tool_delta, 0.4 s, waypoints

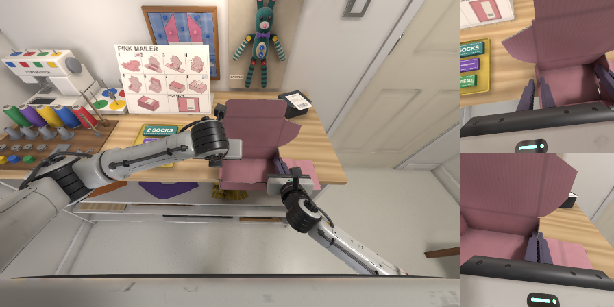R 179 513 365, 2 40 92, 100 0 -2, 3. L -33 452 341, 2 86 50, 100 0 -3, 16. Base. Head 0 52. Camera 551, 0 79 61, 100 0 0

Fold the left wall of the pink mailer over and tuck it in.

R498500500500500500497 L495495516500500500500 B500500500
